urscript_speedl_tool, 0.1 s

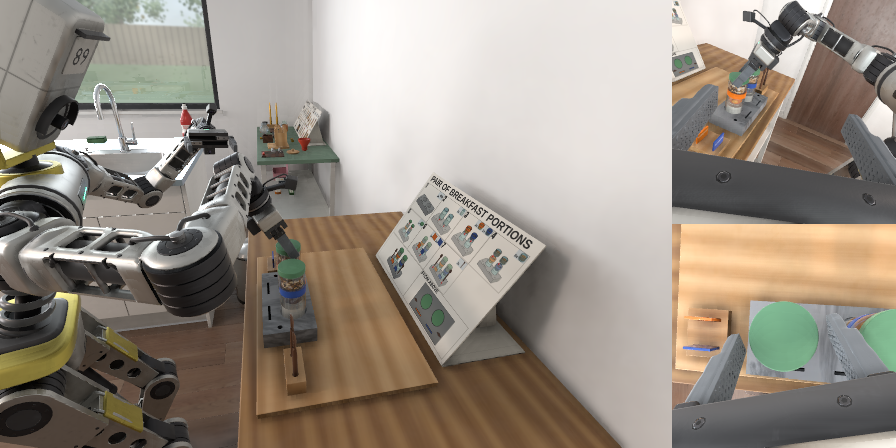R -104 380 655, 41 89 22, 47 0 -88, 73. L -344 232 941, 44 7 -90, -89 -8 -44, 110. Base. Camera 544, 1 44 90, 100 -2 0

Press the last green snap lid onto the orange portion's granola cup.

speedl(in_tool([0.000, 0.000, 0.000, 0.00, 0.00, 0.00]), a=5) # right
rq_move(87) # right
speedl(in_tool([0.000, 0.000, 0.000, 0.00, 0.00, 0.00]), a=5) # left
rq_move(0) # left
set_base([0.000, 0.000, 0.00])
